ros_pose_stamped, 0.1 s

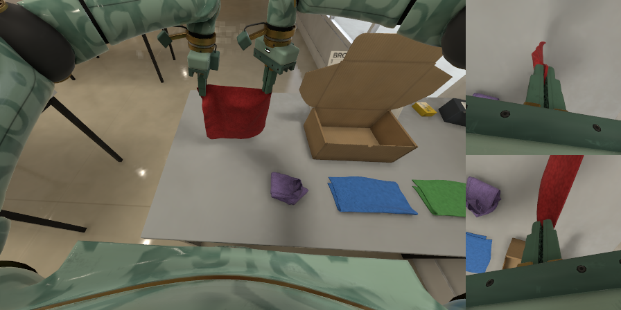R 563 -77 302, 1 0 -100, 83 56 1, 3. L 560 120 288, 0 14 -99, 100 -1 -1, 2. Base. Head 3 56. Camera 132 4 577, 56 3 -83, 5 -100 0
right_pose: {position: {x: 0.5628, y: -0.0772, z: 0.3025}, orientation: {x: 0.471, y: 0.882, z: 0.004, w: 0.004}}
right_gripper: {position: 0.0025}
left_pose: {position: {x: 0.5601, y: 0.1197, z: 0.2883}, orientation: {x: -0.710, y: -0.701, z: -0.046, w: 0.050}}
left_gripper: {position: 0.0024}
base: {forward: 0.0000, left: 0.0000, turn_left: 0.000}
head: {pan: 0.052, tilt: 0.980}

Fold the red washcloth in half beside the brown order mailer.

right_pose: {position: {x: 0.5684, y: -0.0778, z: 0.2988}, orientation: {x: 0.537, y: 0.844, z: 0.005, w: 0.002}}
right_gripper: {position: 0.0000}
left_pose: {position: {x: 0.5659, y: 0.1199, z: 0.2848}, orientation: {x: -0.709, y: -0.702, z: -0.047, w: 0.049}}
left_gripper: {position: 0.0000}
base: {forward: 0.0002, left: 0.0000, turn_left: 0.000}
